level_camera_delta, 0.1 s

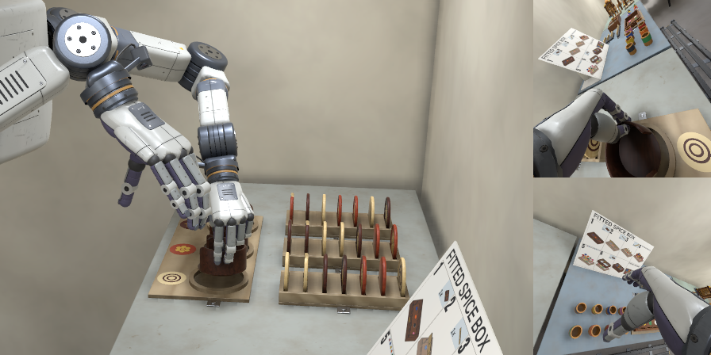R -123 374 937, 0 100 0, 90 0 -44, 96, tips 15 -12 123, 21 106 124, 4 106 125, -13 107 122, -28 104 102. L -69 631 1335, 1 100 -8, -27 8 96, 0, tips 14 -38 125, 24 -50 126, 6 -53 124, -10 -43 56, -22 -42 51. Base. Camera 1511, 1 33 94, 100 -2 0

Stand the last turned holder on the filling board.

R500500500 L499502502496491501501t505483494i498505497m500506497r500500500l500500500
